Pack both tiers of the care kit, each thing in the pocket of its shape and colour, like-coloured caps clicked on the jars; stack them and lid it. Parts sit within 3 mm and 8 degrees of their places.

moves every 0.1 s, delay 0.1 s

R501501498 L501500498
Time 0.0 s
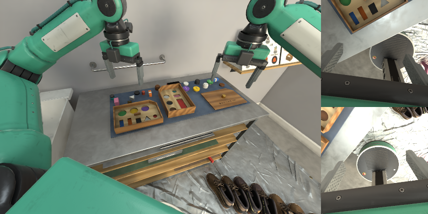C544 R560558342500600500594500465110e627546283 L467559345501600501593500464110e389544333 E521544

B500499501
B501496507
B502493515
B504491525
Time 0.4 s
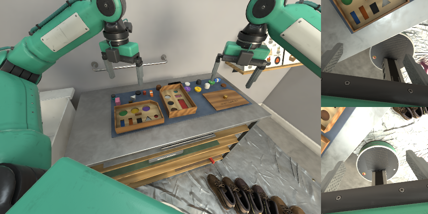C545 R560559342500600500594500465110e626545282 L466559345501600500593500464110e388544332 E521544

B506489533
B508487541
B510485549
B513484558
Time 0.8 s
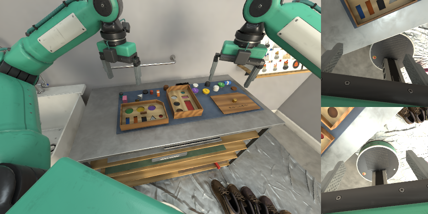C545 R557559341500600499594500465110e620544282 L463559344500600500593500464110e381545329 E521544

B516480569
B521477581
B531473598
B539471615
